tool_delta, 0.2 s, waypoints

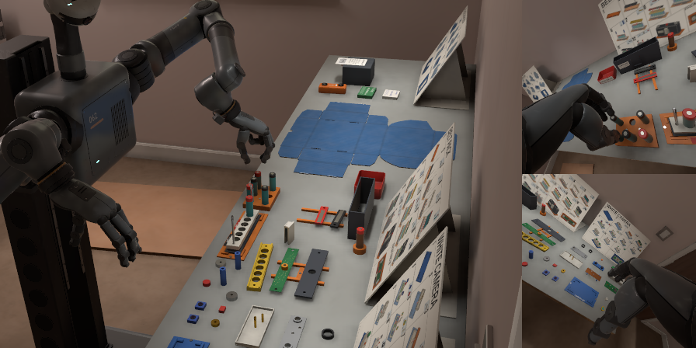R -302 679 1017, 0 100 0, 95 0 -31, 96, tips 17 -13 122, 29 106 123, 6 107 125, -18 107 121. L -38 823 1635, 1 100 -2, -98 0 -19, 27, tips 17 -25 123, 25 -69 124, 6 -69 125, -13 -40 66. Base. Camera 1789, -1 47 88, 100 3 0

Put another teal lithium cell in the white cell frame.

R500500500 L472492505500498471501t500501500i500500500m500500500r500500499 B500500500
